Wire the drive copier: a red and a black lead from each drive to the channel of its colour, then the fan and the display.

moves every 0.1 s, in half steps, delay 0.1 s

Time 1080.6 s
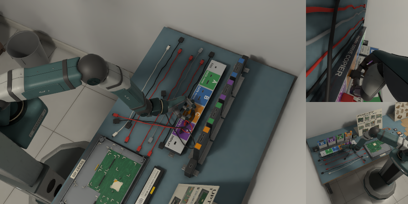C563 R517846405573554457556490582007t513531607i518562608m506545563e434735397

hold
R494522501
R494522501499500503500
hold
hold
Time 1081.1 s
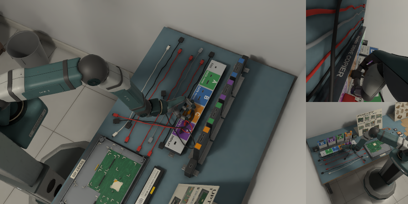C563 R517846405573554458556489582007t512532606i518562608m506545563e434735397

R492522503499498498500
R490524504497498495500
R490526504496498493500
R490526504497498495500
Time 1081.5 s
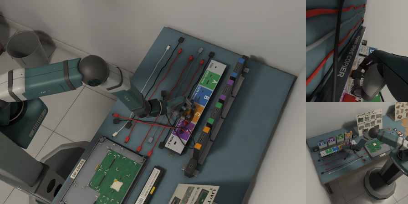C563 R517846405575550458555487583007t511532606i518562608m506545563e434737398

R490526504
hold
hold
R493526504
R495528503499500503500
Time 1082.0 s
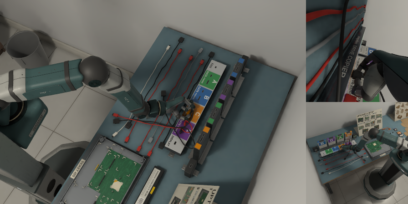C563 R517846405576549458555486583006t511532606i518562608m506545563e434738398

R497528502501500502500
R497520502501500502500
R496518500501500502500
hold
